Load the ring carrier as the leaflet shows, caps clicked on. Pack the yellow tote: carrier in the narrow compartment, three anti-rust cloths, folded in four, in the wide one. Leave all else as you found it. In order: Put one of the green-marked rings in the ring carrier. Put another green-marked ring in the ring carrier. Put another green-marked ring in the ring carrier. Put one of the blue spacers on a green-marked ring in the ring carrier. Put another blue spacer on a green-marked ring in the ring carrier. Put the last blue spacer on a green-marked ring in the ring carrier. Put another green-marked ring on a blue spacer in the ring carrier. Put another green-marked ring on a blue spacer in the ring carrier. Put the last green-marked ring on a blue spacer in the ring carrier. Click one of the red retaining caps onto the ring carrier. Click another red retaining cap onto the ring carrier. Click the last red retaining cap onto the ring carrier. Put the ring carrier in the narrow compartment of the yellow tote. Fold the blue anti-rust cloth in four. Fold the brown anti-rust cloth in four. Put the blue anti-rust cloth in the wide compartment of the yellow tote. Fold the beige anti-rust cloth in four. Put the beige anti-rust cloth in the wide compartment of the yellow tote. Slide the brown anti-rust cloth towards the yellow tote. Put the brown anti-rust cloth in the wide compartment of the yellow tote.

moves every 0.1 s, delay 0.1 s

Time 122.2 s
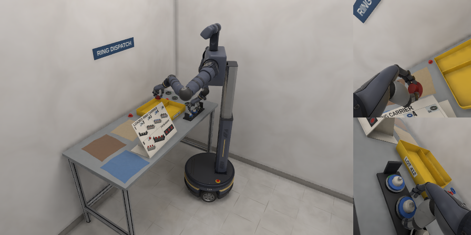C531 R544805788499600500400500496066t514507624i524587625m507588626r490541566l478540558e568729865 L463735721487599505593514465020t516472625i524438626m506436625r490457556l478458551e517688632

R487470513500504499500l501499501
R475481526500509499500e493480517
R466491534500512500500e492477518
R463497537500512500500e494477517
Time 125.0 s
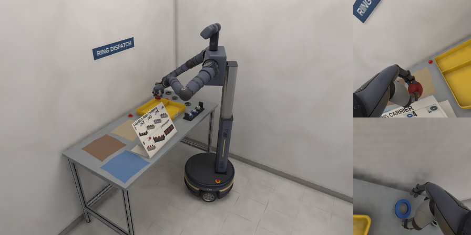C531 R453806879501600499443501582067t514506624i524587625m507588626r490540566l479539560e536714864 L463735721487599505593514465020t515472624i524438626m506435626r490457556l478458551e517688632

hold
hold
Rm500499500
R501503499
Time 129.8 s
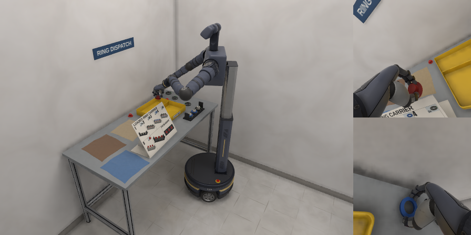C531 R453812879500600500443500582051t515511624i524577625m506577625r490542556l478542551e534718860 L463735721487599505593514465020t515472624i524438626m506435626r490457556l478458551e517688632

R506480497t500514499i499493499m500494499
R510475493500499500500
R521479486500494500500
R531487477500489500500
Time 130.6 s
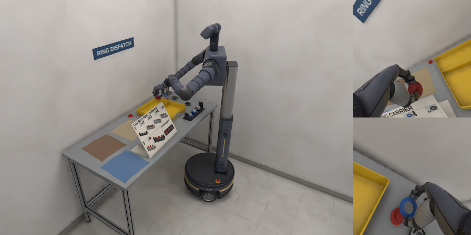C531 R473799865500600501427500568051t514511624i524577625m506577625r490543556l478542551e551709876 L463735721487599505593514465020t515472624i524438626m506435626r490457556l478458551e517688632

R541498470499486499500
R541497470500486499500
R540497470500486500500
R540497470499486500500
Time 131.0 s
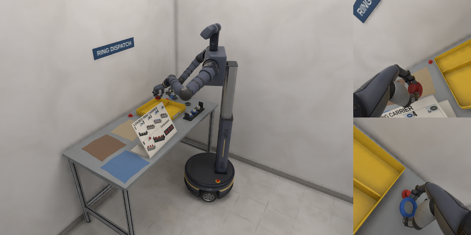C531 R490798852500600501414500551051t514511624i524577625m506577625r490543556l478542551e561704882 L463735721487599505593514465020t515472624i524438626m506435626r490457556l478458551e517688632

R540497470499486500500
R539497470500486500500
R539497470500486499500e511493504
R540497471499486499500t501513499i500494500e510494503
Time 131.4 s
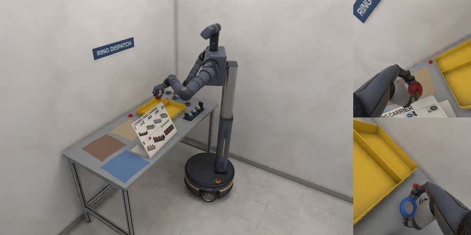C531 R507796839500600501405499532051t514511624i524577625m506577625r490543556l478542551e569702884 L463735721487599505593514465020t515472624i524438626m506435626r490457556l478458551e517688632

R540497471499485500500e510497501
R540497470500485500500
R539497470500486500500
R540497470499487500500
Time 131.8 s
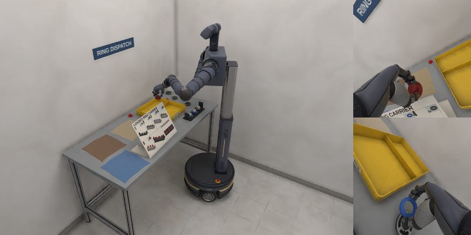C531 R525795826500600500401500511051t515511624i525577626m506577625r490543556l478542551e574700885 L463735721487599505593514465020t515472624i524438626m506435626r490457556l478458551e517688632

R541498471499489500500
R540499472500492500500
R540499472
R538500474e507518491
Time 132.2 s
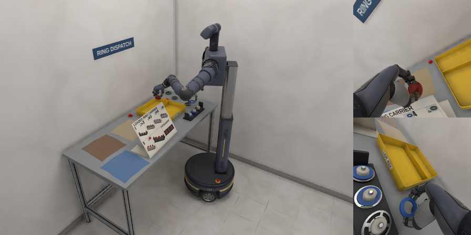C531 R542794814499600500400499497051t515511624i525577626m506577625r490543556l478542551e578703884 L463735721487599505593514465020t515472624i524438626m506435626r490457556l478458551e517688632

R533502479
R525504484
R515508491
R505510497500500499500
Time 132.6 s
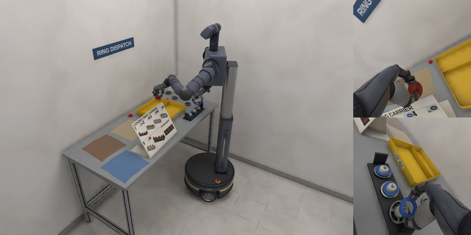C531 R555795806499600500400499497051t515511624i525577626m506577625r490543556l478542551e582710880 L463735721487599505593514465020t515472624i524438626m506435626r490457556l478458551e517688632

R500507500 Lt501488497i499505499m500507497
hold
hold
hold
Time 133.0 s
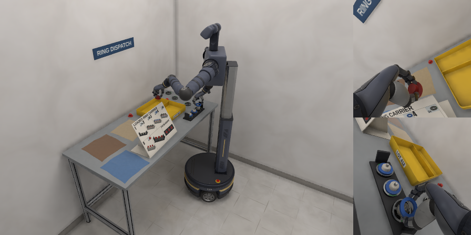C531 R555797805500600500400500497051t515511624i525577626m506577625r490543556l478542551e582712879 L463735721487599505593514465020t516472624i524438626m506435625r490457556l478458551e517688632

Rt502513499i499494499m499494499
R500502500
R500504500
R500505500
R500505500
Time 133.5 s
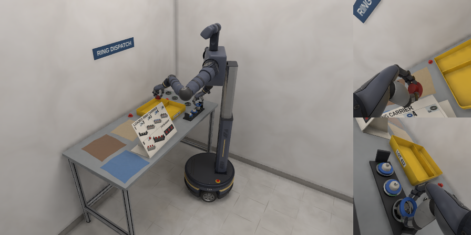C531 R555798806500600500400500497051t516511624i524577626m505577625r490543556l478542551e582713878 L463735721487599505593514465020t516472624i524438626m506435625r490457556l478458551e517688632

R500505499
R500505499
R500506500
R500506501
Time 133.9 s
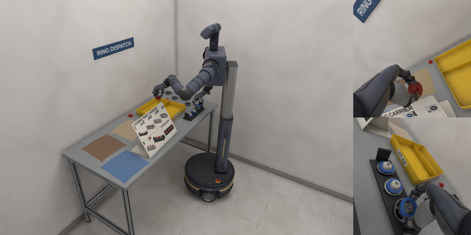C531 R555801805500600500400500497051t516511624i524577626m505577625r490543556l478542551e582714878 L463735721487599505593514465020t516472624i524438626m506435625r490457556l478458551e517688632

R500505500
R500505500t500513499
R500505500
R500505500
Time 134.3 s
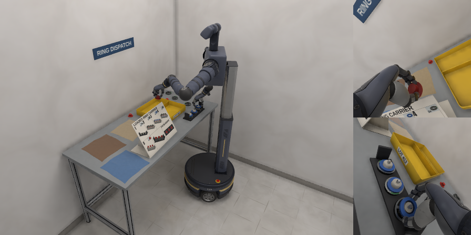C531 R555803805500600500400500497051t516511624i524577626m505577625r490543556l478542551e582715877 L463735721487599505593514465020t516472624i524438626m506435625r490457556l478458551e517688632

R500505500
R500505500
R501505500
R501505500
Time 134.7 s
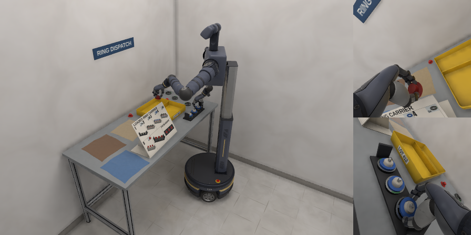C531 R555805805500600500400500497051t515511624i524577626m505577625r490543556l478542551e582716876 L463735721487599505593514465020t516472624i524438626m506435625r490457556l478458551e517688632

R500505500
R500505500t499513499m501494499
hold
R500500500
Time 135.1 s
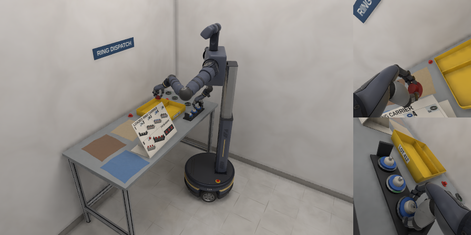C531 R555807805500600500400500497051t515510624i524577626m505576625r490543556l478542551e582717876 L463735721487599505593514465020t516472624i524438626m506435625r490457556l478458551e517688632

hold
hold
hold
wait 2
Rt500509499i500496499m500496499
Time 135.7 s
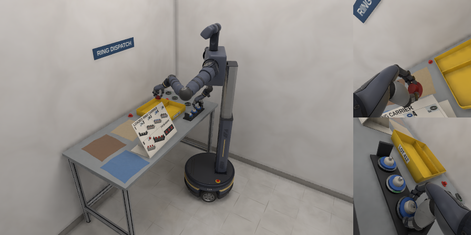C531 R555807805500600500400500497051t514510624i525576625m506577625r490543556l478542551e582717876 L463735721487599505593514465020t516472624i524438626m506435625r490457556l478458551e517688632

R501500500t500503500i500499500m500499500
Rt500499500i500501500m500501500
Rt500498500i500503500m500502500
R500500500t500497500i500504500m500504500
Rt500496500i500505500m500506500
Rt500498500i499506500m500508500r500500503l500499501
Rt501501500m500505500r500499504l500498505
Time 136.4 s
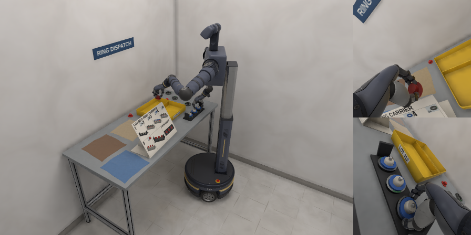C531 R555807805500600500400500497061t514506624i525582626m506582625r490543556l478542551e582717876 L463735721487599505593514465020t516472624i524438626m506435625r490457556l478458551e517688632

Rr500498507l500499504
Rt501502500l501499506
Rr500500503
Rt500501500r500500502l501499504
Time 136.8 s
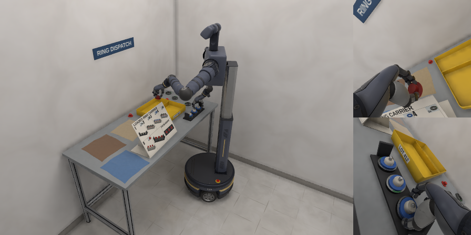C531 R555807805500600500400500497063t515507624i524585625m506586625r490541563l479539557e582717876 L463735721487599505593514465020t516472624i524438626m506435625r490457556l478458551e517688632

Rr500500502l500500502
R500499500t500495500i500505500m500505500
R500493500t500490500i500511500m500511500r500499501
R500486500t500490500
R500476501t500494500
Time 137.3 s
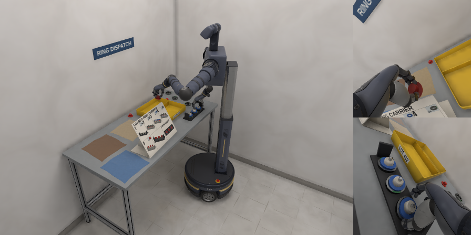C531 R555806805500600500400500497073t515503624i524591626m506591625r490541566l479539559e582716876 L463735721487599505593514465020t516472624i524438626m506435625r490457556l478458551e517688632

R498470504
R489472515500501500500
R480479527500502501500
R474489534500503501500
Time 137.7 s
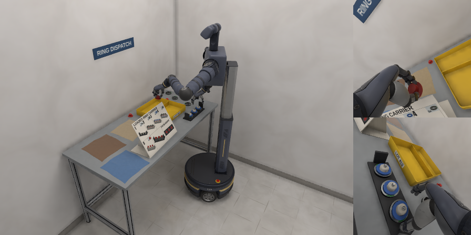C531 R553794808500600500400500497084t515497624i524596626m506596625r490540566l479539559e583709881 L463735721487599505593514465020t516472624i524438626m506435625r490457556l478458551e517688632

R471497537500503500500
R470500539500503500500
R471501539500503500500
R472503537500503500500
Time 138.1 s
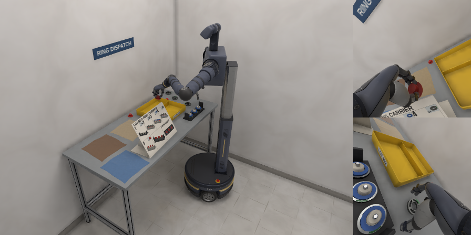C531 R541792824500600500400500502084t515497624i524596626m506597625r490540566l479539559e581696887 L463735721487599505593514465020t516472624i524438626m506435625r490457556l478458551e517688632

R475509533500503500500
R484519521
R493527510
R498524502e494517495
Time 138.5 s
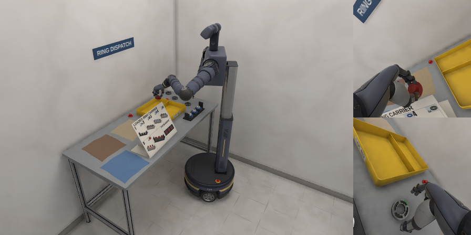C531 R531796837500600500400500505084t515497624i524596626m506597625r490540566l479539559e580691888 L463735721487599505593514465020t516472624i524438626m506435625r490457556l478458551e517688632

R500515500e495511496
R500507500e497505498
hold
hold
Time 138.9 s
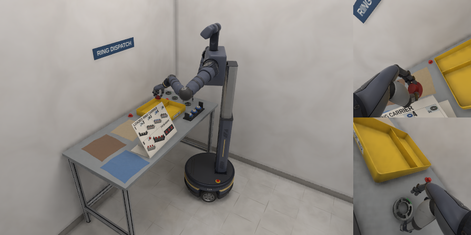C531 R531804838500600500400500505084t515497624i524596626m506597625r490540566l479539559e578696886 L463735721487599505593514465020t516472624i524438626m506435625r490457556l478458551e517688632

R500500500
R500504500
R500509500
R500515499
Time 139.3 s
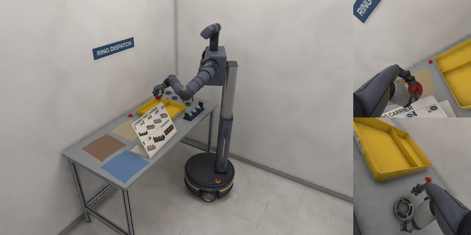C531 R530805837500600500400500505084t515497624i524596626m506597625r490540566l479539559e578697886 L463735721487599505593514465020t516472624i524438626m506435625r490457556l478458551e517688632

R500519499
R501517500
R500511500
R500505500
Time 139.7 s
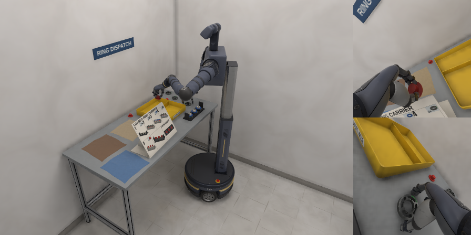C531 R531812837500600500400500505084t515497624i524596626m506597625r490540566l479539559e577702884 L463735721487599505593514465020t516472624i524438626m506435625r490457556l478458551e517688632

hold
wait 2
Rt500508500i500492500m500491500
Rt500512500i500489500m500488500
Rt500511500i500489500m500488500
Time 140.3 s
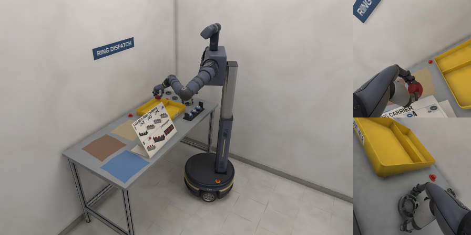C531 R531813837500600500400500505080t515499625i524594626m506595625r490540566l479539559e577703884 L463735721487599505593514465020t516472624i524438626m506435625r490457556l478458551e517688632

Rt500510500i500490500m500495500
Rt500503500i500499500m500499500
Rt500510500i499498500m500497500r500500498l500500498
Rt501517499i499494500m500493499r500500497l501500497
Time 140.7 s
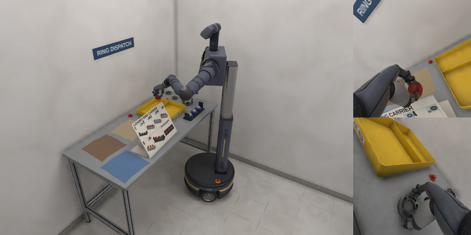C531 R531813837500600500400500505066t515506624i524586626m506586625r490540566l479539559e577703884 L463735721487599505593514465020t516472624i524438626m506435625r490457556l478458551e517688632

Rt501518499i499493500r500500497 Lt500488497i499506498
Rt501518499i499490500m500490499r500500497l501501497
Rr500500497
Rr500500497l500500498
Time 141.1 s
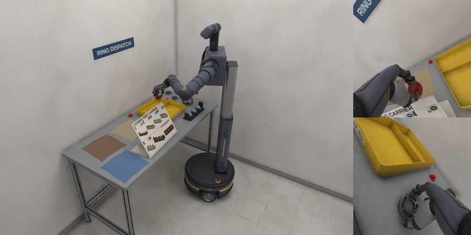C531 R531813837500600500400500505064t515507624i524586626m506586625r490540562l479540556e577703884 L463735721487599505593514465020t515472624i524439626m506436625r490457556l478458551e517688632

Rt501518499r500500497l500500498
hold
R500497500r500501497l500501498
R501491499
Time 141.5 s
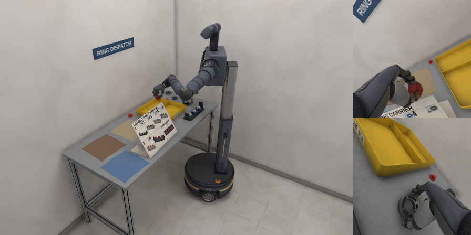C531 R531813837500600500400500505064t515507624i524586626m506586625r490540559l479540553e577703884 L463735721487599505593514465020t515472624i524439626m506436625r490457556l478458551e517688632

R501481499
R502472499r500501499l500501499
R503464497
R507459493
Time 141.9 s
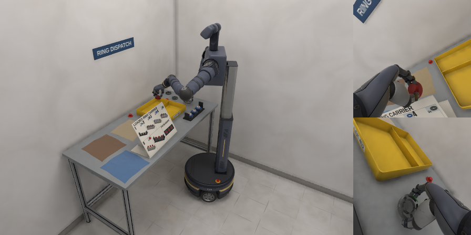C531 R531804837500600500400500505064t515507625i524586626m506586625r490541557l478541552e578698886 L463735721487599505593514465020t515472624i524439626m506436625r490457556l478458551e517688632

R514465484500499500500r499501499
R523481472500498500500
R528493464500497500500
R529498461500497500500
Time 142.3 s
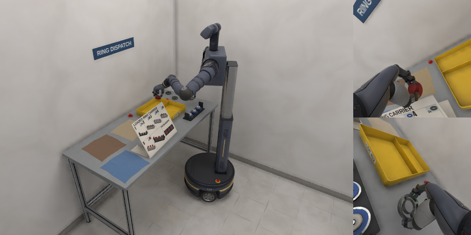C531 R539792828500600500400500503064t515507625i524586626m506586625r490542556l478542551e581691888 L463735721487599505593514465020t515472624i524439626m506436625r490457556l478458551e517688632

R529500462499497500500e501527489
R529500462499496500500e501528488
R526502466500497500500
R522507472500498500500
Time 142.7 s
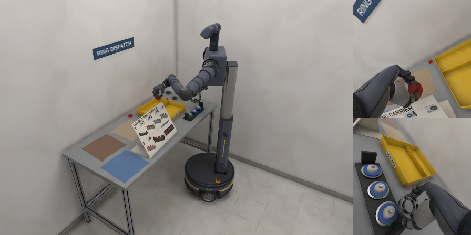C531 R551792812500600500400500498064t515507625i524586626m506586625r490542556l478542551e582702884 L463735721487599505593514465020t515472624i524439626m506436625r490457556l478458551e517688632

R514511481
R506513492
R501510499
R500505501
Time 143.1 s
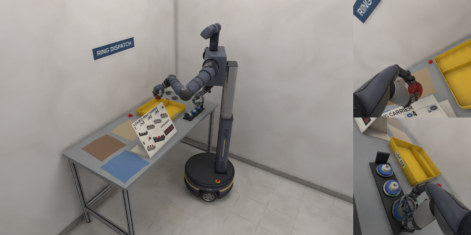C531 R556796806499600500400499497064t515507625i524586626m506586625r490542556l478542551e583712879 L463735721487599505593514465020t515472624i524439626m506436625r490457556l478458551e517688632

hold
hold
hold
R500501500
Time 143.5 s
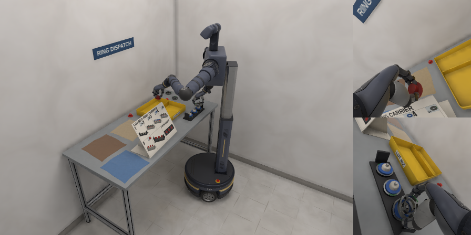C531 R556797806500600500400499497064t515507625i524586626m506586625r490542556l478542551e583712879 L463735721487599505593514465020t515472624i524439626m506436625r490457556l478458551e517688632

R500503500500499499500
R499504500
R499505500
R500505499
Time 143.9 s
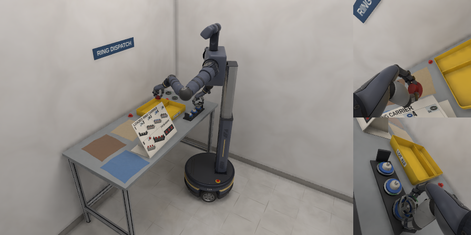C531 R556799806500600500400500496064t515507625i524586626m506586625r490542556l478542551e583712879 L463735721487599505593514465020t515472624i524439626m506436625r490457556l478458551e517688632

R501505499
R501505500
R500505500
R500505500
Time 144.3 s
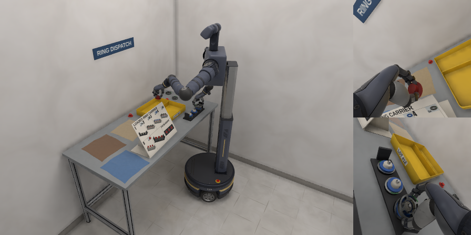C531 R556801806500600500400500496064t515507625i524586626m506586625r490542556l478542551e583714878 L463735721487599505593514465020t515472624i524439626m506436625r490457556l478458551e517688632

R500505500
R500505500
R500505500
R500505500 Lt502488497m500506498
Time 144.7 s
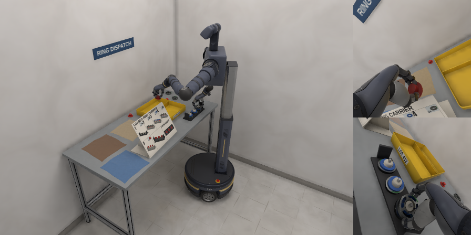C531 R556804806500600500400500496064t515507625i524586626m506586625r490542556l478542551e583715877 L463735721487599505593514465020t515472624i524439626m506436625r490457556l478458551e517688632

R500505500
R500504500
R500499500
hold
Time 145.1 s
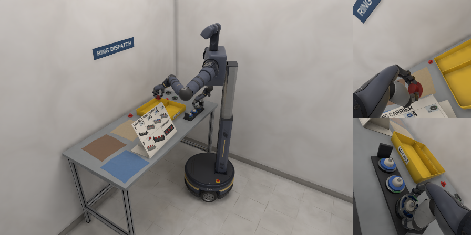C531 R556805806500600500400500496064t515507624i523586626m506586625r490542556l478542551e583715876 L463735721487599505593514465020t516472624i524439626m506436625r490457556l478458551e517688632

hold
hold
hold
hold
Rt500510500i500495500m500495499
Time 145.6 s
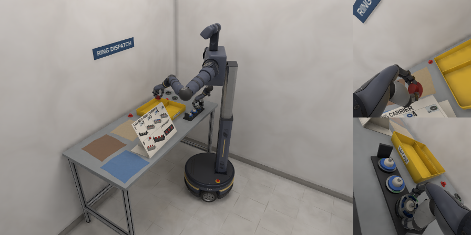C531 R556805806500600500400500496064t515507625i524586626m506586625r490542556l478542551e583715877 L463735721487599505593514465020t516472624i524439626m506436625r490457556l478458551e517688632

Rt500501500i500499500m500499500
Rt500499500i500501500m500501500
Rt500498500i500503500m500503500
Rt500497500i500504500m500504500
Rt500494500i500507500m500507500r500499502l500499501
Rt500495500i500505500r500499504l501498503
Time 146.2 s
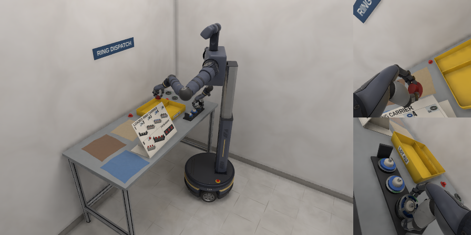C531 R556804806500600500400500496071t515503625i524590626m506590626r490542556l478542551e583715877 L463735721487599505593514465020t516472624i524439626m506436625r490457556l478458551e517688632

Rt500497500l501497504
Rr500499506l501499505
hold
Rr500500504l500500503
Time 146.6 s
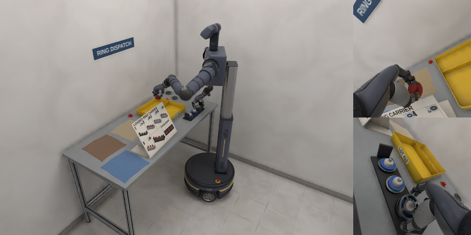C531 R556804806500600500400500496080t515499624i524594626m506594625r490540562l479539556e583715877 L463735721487599505593514465020t516472624i524439626m506436625r490457556l478458551e517688632

Rr500500502
Rr500500502l500500502
R500497500t500498500i500503500m500502500 Lt500488497
R500491500
R499481501
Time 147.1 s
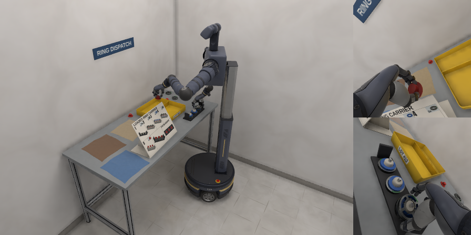C531 R556804806500600500400500496081t515498624i524594626m506595625r490540566l478539559e583715877 L463735721487599505593514465020t516472624i524439626m506436625r490457556l478458551e517688632

R497471504
R490471512500501500500
R479482525500504500500
R470492535500506500500
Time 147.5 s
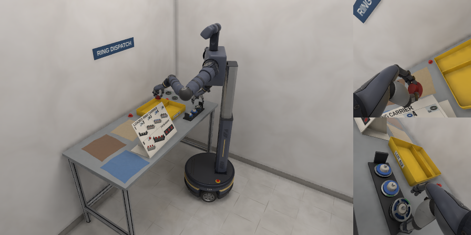C531 R554794808500600500400500497084t515497624i524597626m506596625r490540566l478539560e584708881 L463735721487599505593514465020t515472624i524439626m506435625r490457556l478458551e517688632

R467497539500506500500
R466499539500506501500
R466500539500506501500
R467499539500505500500
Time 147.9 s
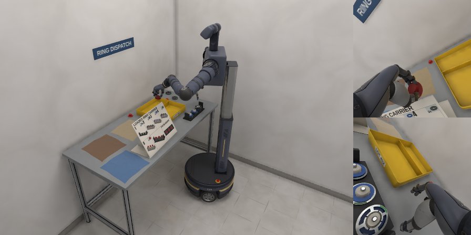C531 R540792824500600500400500506084t515497624i524597626m506596625r490540566l478539560e581696886 L463735721487599505593514465020t515472624i524439626m506435625r490457556l478458551e517688632

R467499539500505500500
R467500538500506500500
R467500538500506500500
R467499539500506501500
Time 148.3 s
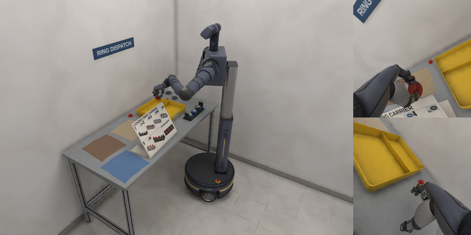C531 R526792840500600500401500514084t515497624i524597626m506596625r490540566l478539560e580689889 L463735721487599505593514465020t515472624i524439626m506435625r490457556l478458551e517688632

R467499539501506501500
R467499539501506500500
R466499538500505500500
R467501538500505500500
